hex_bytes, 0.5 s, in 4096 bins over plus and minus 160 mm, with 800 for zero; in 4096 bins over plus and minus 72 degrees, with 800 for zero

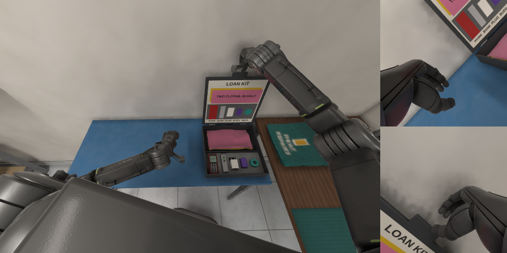R 224 342 559, 14 91 40, -3 -40 92, 22, tips 13 22 104, 17 56 105, 4 56 105, -10 57 102, -24 59 92. L -70 605 340, 5 96 29, -17 30 -94, 22, tips 13 -22 105, 18 -57 105, 3 -56 105, -11 -57 102, -23 -59 91. Base. Head 16 54. Camera 747, 0 82 58, 100 0 0

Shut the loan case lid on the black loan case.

8497649A6800800800BB7800800800800800800800800800800800800800800800800800800800800800BBA800800800800800800800800800800800800800800800800800800800800
